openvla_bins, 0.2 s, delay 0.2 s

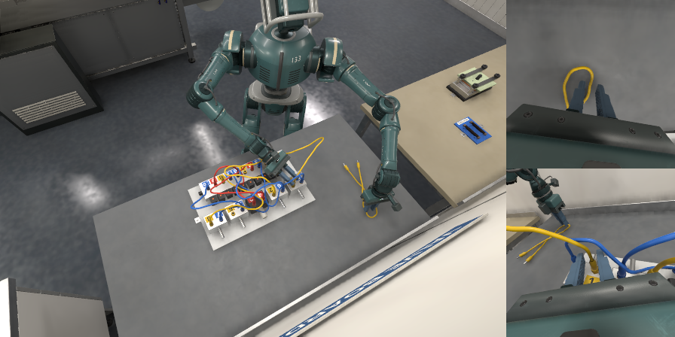R 169 48 1084, 73 68 4, -62 68 -40, 23. L 494 169 1103, 2 64 77, -98 17 -12, 20. Base. Camera 1955, 1 -50 -87

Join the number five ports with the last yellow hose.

128 128 128 128 128 128 53 128 131 134 128 128 128 47 128 128 128
